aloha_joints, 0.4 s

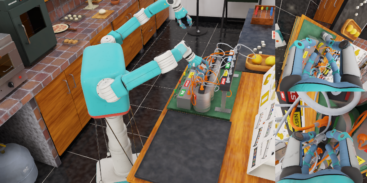R joints 113 26 -100 78 -102 73 140, 606 -58 193, 61 -20 -77, -31 83 -46, 36, tips 0 -25 123, 25 0 123, 0 24 123, -25 0 123. L joints 96 57 -51 76 -99 103 83, 581 287 361, 42 1 -91, 64 70 31, 36, tips 0 25 123, 25 0 123, 0 -25 124, -25 0 123. Torso joints 451. Base. Camera 147 -1435 1138, 2 81 -59, 99 -11 -11
[1.683, 0.997, -0.883, 1.334, -1.735, 1.797, 1.444, 0.28, 0.000, 0.025, 0.123, 0.025, 0.000, 0.123, 0.000, -0.025, 0.124, -0.025, 0.000, 0.123, 1.979, 0.460, -1.752, 1.356, -1.785, 1.269, 2.450, 0.28, 0.000, -0.025, 0.123, 0.025, 0.000, 0.123, 0.000, 0.024, 0.123, -0.025, 0.000, 0.123, 0.451, 0.000, 0.000, 0.000]

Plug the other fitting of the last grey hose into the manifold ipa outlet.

[1.683, 0.998, -0.883, 1.335, -1.735, 1.797, 1.445, 0.28, 0.000, 0.024, 0.123, 0.025, 0.000, 0.123, 0.000, -0.024, 0.123, -0.025, 0.000, 0.124, 2.092, 0.504, -1.685, 1.482, -1.708, 1.382, 2.502, 0.29, 0.000, -0.025, 0.123, 0.025, 0.000, 0.123, 0.000, 0.024, 0.123, -0.025, 0.000, 0.123, 0.451, 0.000, 0.000, 0.000]
